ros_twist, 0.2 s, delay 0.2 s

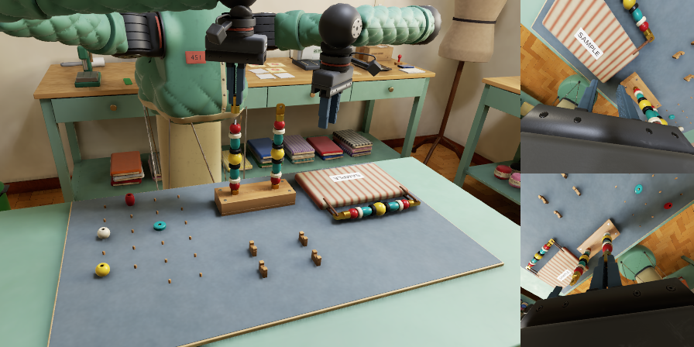R 720 -129 270, 0 0 -100, -55 -84 1, 4. L 726 102 194, 0 0 -100, 48 -88 0, 34. Camera 1409 -411 500, -79 39 -48, 43 90 4

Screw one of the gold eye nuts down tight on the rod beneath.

right_twist: {linear: {x: 0.000, y: 0.000, z: -0.046}, angular: {x: 0.00, y: 0.00, z: 0.00}}
right_gripper: {position: 0.000}
left_twist: {linear: {x: 0.000, y: -0.001, z: -0.002}, angular: {x: 0.00, y: 0.00, z: 0.00}}
left_gripper: {position: 0.034}
